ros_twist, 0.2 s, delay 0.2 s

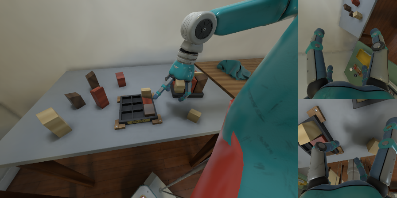R 274 -348 100, 4 14 -99, -97 23 0, 56, tips 0 -35 124, 96 0 109, 0 35 123, -95 0 109. L 264 404 393, 65 -55 -52, -75 -55 -36, 126, tips 0 73 123, 73 0 123, 0 -73 123, -73 0 123. Base. Head -46 43. Camera 134 -59 353, 51 -52 -68, -72 -70 0

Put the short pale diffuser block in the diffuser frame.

right_twist: {linear: {x: -0.151, y: -0.042, z: -0.053}, angular: {x: -0.03, y: 0.01, z: 0.51}}
right_gripper: {position: 0.056}
right_thumb: {thumb_x: 0.000, thumb_y: 0.000, thumb_z: 0.000}
right_index: {index_x: 0.000, index_y: 0.000, index_z: 0.000}
right_middle: {middle_x: 0.000, middle_y: 0.000, middle_z: 0.000}
right_ring: {ring_x: 0.000, ring_y: 0.000, ring_z: 0.000}
left_twist: {linear: {x: 0.000, y: 0.000, z: 0.000}, angular: {x: 0.00, y: 0.00, z: 0.00}}
left_gripper: {position: 0.126}
left_thumb: {thumb_x: 0.000, thumb_y: 0.000, thumb_z: 0.000}
left_index: {index_x: 0.000, index_y: 0.000, index_z: 0.000}
left_middle: {middle_x: 0.000, middle_y: 0.000, middle_z: 0.000}
left_ring: {ring_x: 0.000, ring_y: 0.000, ring_z: 0.000}
cmd_vel: {linear: {x: 0.000, y: 0.000}, angular: {z: 0.00}}
head: {pan: 0.00, tilt: 0.00}
